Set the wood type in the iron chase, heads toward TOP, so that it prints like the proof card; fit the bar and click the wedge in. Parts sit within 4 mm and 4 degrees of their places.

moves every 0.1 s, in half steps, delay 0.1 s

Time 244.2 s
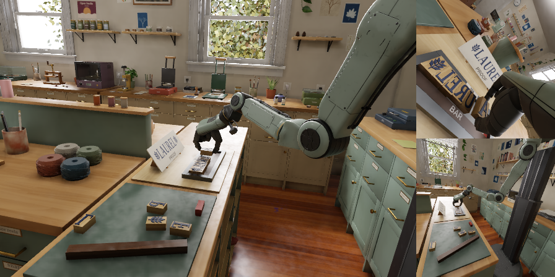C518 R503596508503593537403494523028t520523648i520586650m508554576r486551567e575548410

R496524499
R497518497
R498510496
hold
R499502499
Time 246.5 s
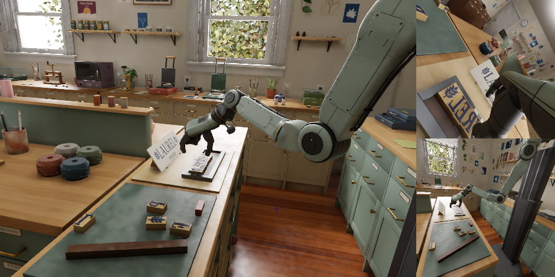C518 R489590487492594532400492496048t519510649i519602650m508552589r487548579e574549405

R448490414496464504500t501500500
R447490412496466504500
R444492413497464503500
R444496413497464503500
R444498413499466501500
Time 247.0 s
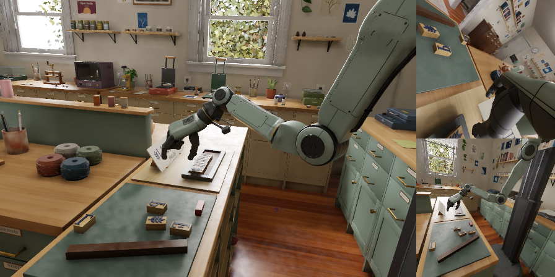C518 R473587463479594526407489464048t520510649i519602650m508552589r487548580e570549403

R444498413499466501500
R446498414500464503500
R446500414500464503500
R446502414500466500500
R444502413500466500500
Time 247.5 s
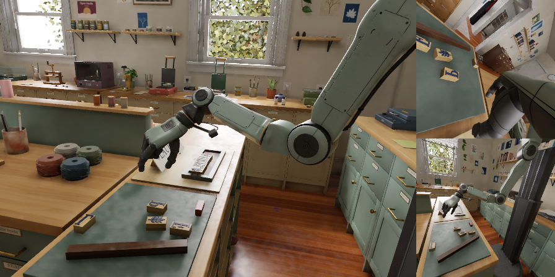C518 R458587439471594518424489436048t520510649i519602650m508552589r487548580e562547401

R444504413501466501500
R444506415503466500500
R444506415503466500500
R444504415501466501500
R446506414501466501500
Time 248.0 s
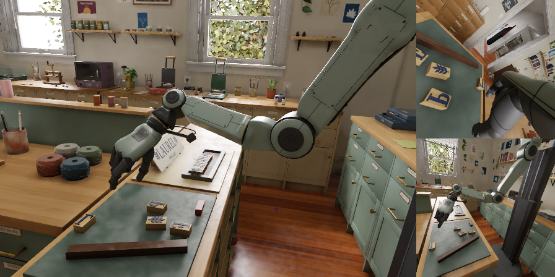C518 R443589415467594511448491415048t520510649i519602650m508552589r487548580e549542400

R447506415503468503500
R449506419503470503500
R453506426503472503500
R469512454501480501500
R486516480
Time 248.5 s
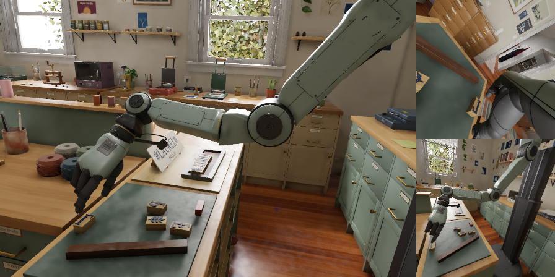C518 R429591393464593504475494403048t520510649i519602650m508552589r487548580e534534397

R497512495499498501500
R501506501
R501504501
R500502500
hold
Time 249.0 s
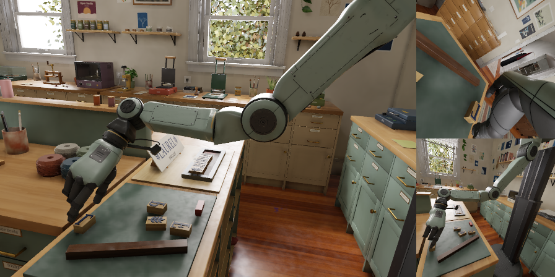C518 R428593392463593502477493403048t520510649i519602650m508552589r487548580e533533397

hold
hold
R497512500t500504500i500496500
R493528499t500505500i500494500
R493534499t500505500i500494500
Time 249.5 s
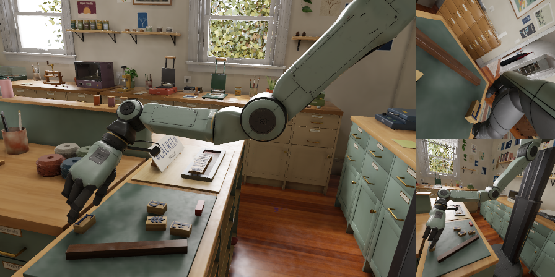C518 R427596392463593502477493403043t520513649i519599650m508552589r487548580e532532397

R496530499t500505500i500495500
R499522499t500504500i500495500
R500516500t500504500i500495500
R501510501t500504500i500495500
Rt500504500i500495500
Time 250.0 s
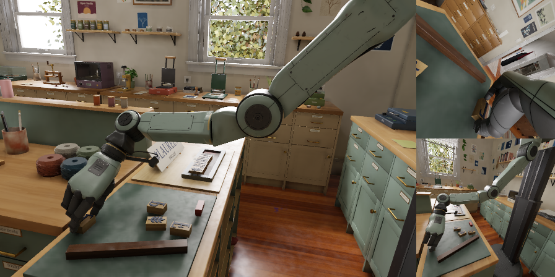C518 R426602391463593502477493403033t520519649i519590650m508552589r487548580e531531398

Rt500504500i500496500
Rt500504500i500496500
Rt500502500
R500496500t501508499i502492499m500500497r500500497
R500476500t501514498i502486498m500500496r500500496
R505454507500504500500t501515497i502486497m500500496
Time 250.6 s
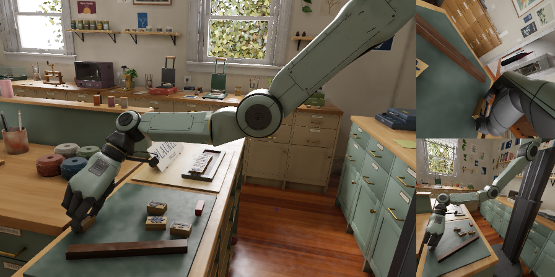C518 R426600392463593502477493403028t520522649i520587650m508552586r487548577e531531398

R525454535499514499500t501517497i501484497m500500496r500500496
R545466567496524499500i502484497m500500496
R556478588496530499500m500500496r500500497
R559486593496532499500m500500496r500501497
R559490590496534499500
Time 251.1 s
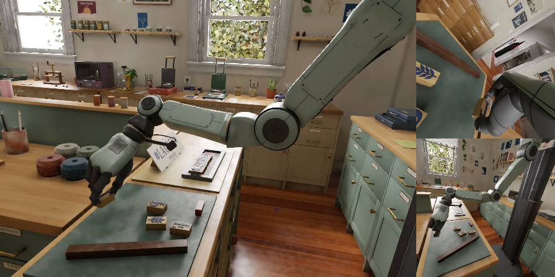C518 R438591409465593508456491411027t520523649i520586650m508552580r487549572e546540400

R559490590499534499500m500500497r500501497
R559490593499534499500
R559490593497534500500m500501498r500501498
R559490593499534499500
R559492593499534499500m500502499r500502498
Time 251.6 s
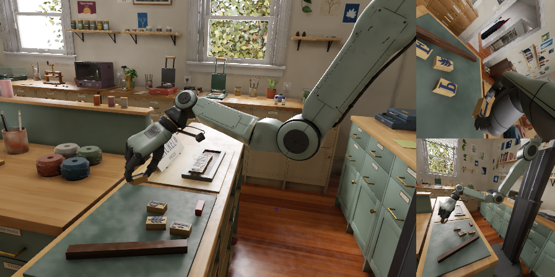C518 R454588434469594516430488429028t520523649i520586650m508553576r487550569e560546402

R559494596499534499500
R558494594499534499500
R558496592500534497500
R558498592501534499500
R558498592501534499500
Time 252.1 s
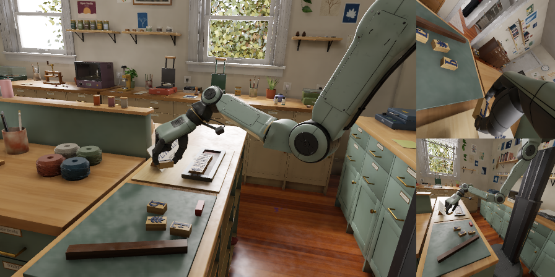C518 R471587460476594523411488455028t520523649i520586650m508554576r487552567e569548405

R556500593501534496500
R556502593501536496500
R555504592503536497500
R556504590504534496500
R555504592504534496500
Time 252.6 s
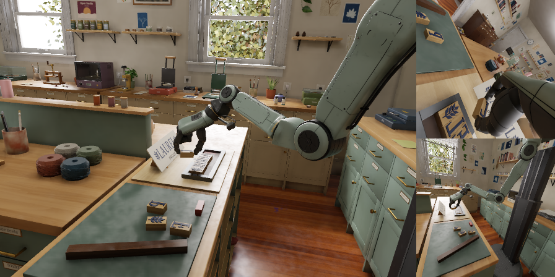C518 R487587486487595530401491486028t520523649i520586650m508554576r487552567e573548409

R555506592505534497500
R553506593507534495500
R553508590508534497500
R550508582508532497500
R533514553505522497500
